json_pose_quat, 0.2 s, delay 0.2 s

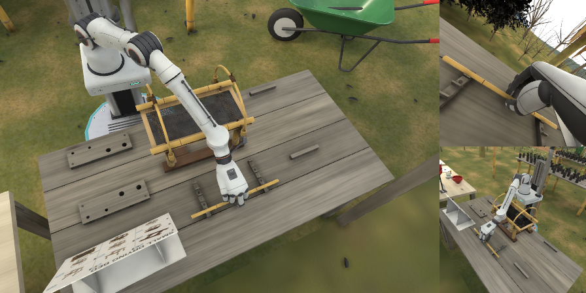R 825 408 37, 21 3 -98, 97 11 21, 9, tips 21 50 177, 34 80 178, 9 80 178, -14 57 91, -30 56 83. Base. Camera 1160 146 1189, -45 20 -87, 31 95 6
{"arm": {"position": [0.825, 0.408, 0.037], "rotation": [0.070, 0.663, 0.742, 0.080], "gripper": 0.009, "thumb": [0.021, 0.050, 0.177], "index": [0.034, 0.080, 0.178], "middle": [0.009, 0.080, 0.178], "ring": [-0.014, 0.057, 0.091], "little": [-0.030, 0.056, 0.083]}, "base": [0.000, 0.000, 0.000]}

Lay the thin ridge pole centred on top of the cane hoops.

{"arm": {"position": [0.822, 0.408, 0.066], "gripper": 0.000, "thumb": [0.024, 0.077, 0.167], "index": [0.031, 0.068, 0.173], "middle": [0.008, 0.067, 0.172], "ring": [-0.014, 0.057, 0.085], "little": [-0.029, 0.057, 0.077]}}
